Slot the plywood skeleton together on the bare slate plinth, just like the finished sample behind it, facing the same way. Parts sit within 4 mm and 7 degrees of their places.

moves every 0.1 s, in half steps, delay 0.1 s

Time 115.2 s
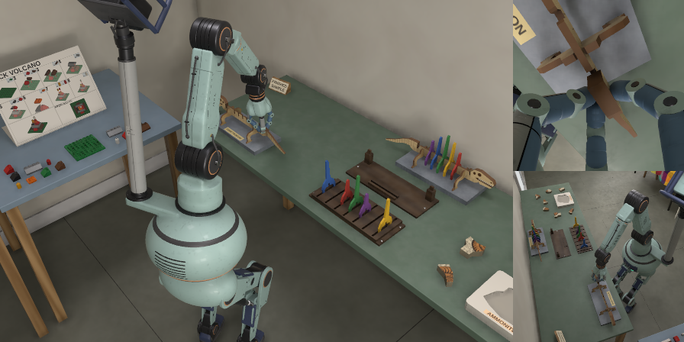C539 R484802684507600506594495467010t500489645i518510646m493501644e453677626

Rt500499500i501500500m499501500
Rt500497500i503501500m497502500
R502502501t500494500i504502500m495503500
Rt500486501i508505500m485510502
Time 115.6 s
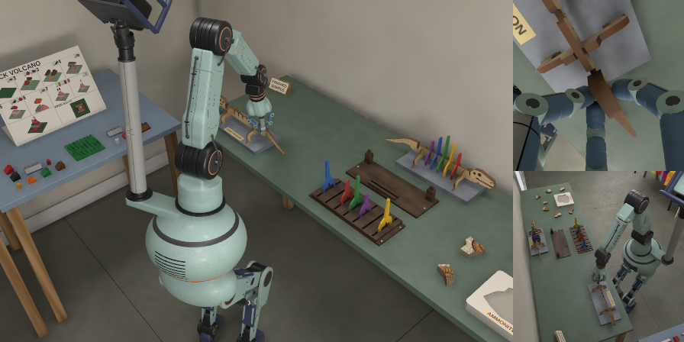C539 R484802684507600506594495467014t500487645i521511647m491502644e453676626

R500500500t500488501i506504500m487510502
Rt500492501i501501500
Ri497499500
Rm498502501
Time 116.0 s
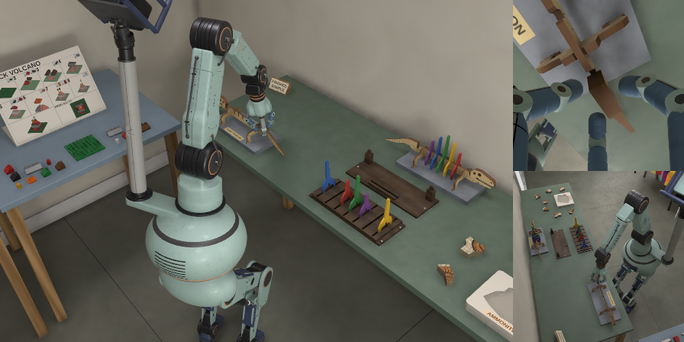C539 R484802684507600506594495467037t500475646i526514647m479511646e453677626

R500498500
R500482500
R500466500
R500460500
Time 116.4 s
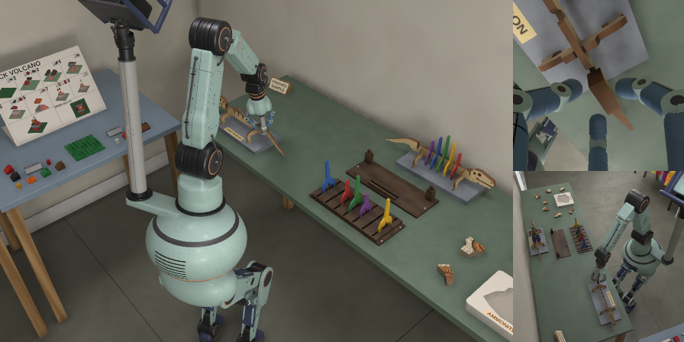C539 R484800684507600506594495467036t500474646i523513647m477513647e452676625

R500462500
R500476500
hold
hold
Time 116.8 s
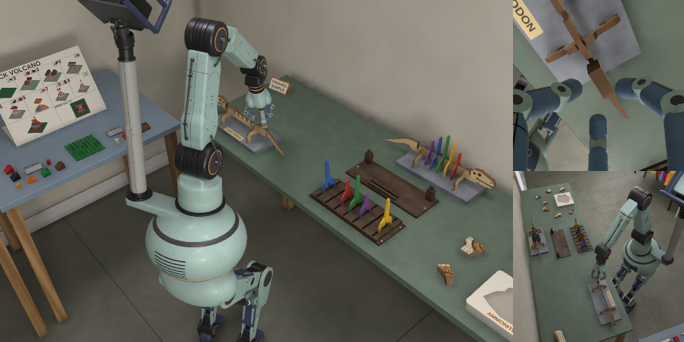C539 R484793684507600506594495467036t500474646i523513647m477513647e450674621

hold
R505486493501500498500t500504501i495497500m505498500
R512472485
R528474466501500496500t500505500i495497500m505498500
R543482448502502494500i497498499m503498499
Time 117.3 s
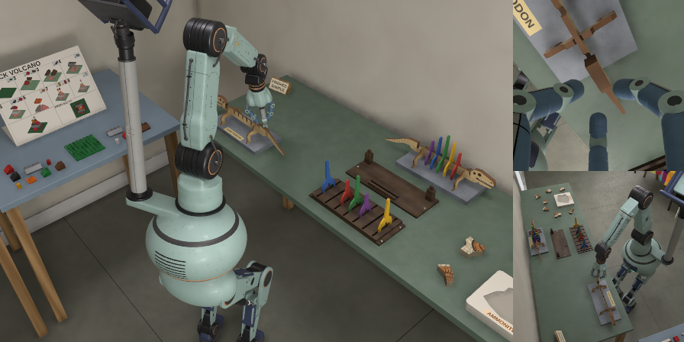C539 R486790682508599507594495467030t500477647i520511647m480511647e449673618

R558484430505502493500t500506498i493496497m507496497
R566484420505502493500t500503499i496498499m503498499
R568484415503502493500t500506498i493496497m507496497
R571484413504502491500t500499501i502501501m498501501
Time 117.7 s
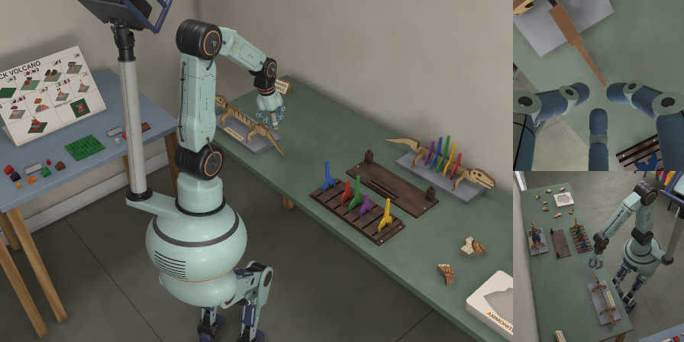C539 R495787671512599510594492466020t500482646i515509645m485509645e445671610

R570484415504502491500t500498501
R571484413504502491500m496502502
R571484413504502491500
R571484413504502491500i501501501
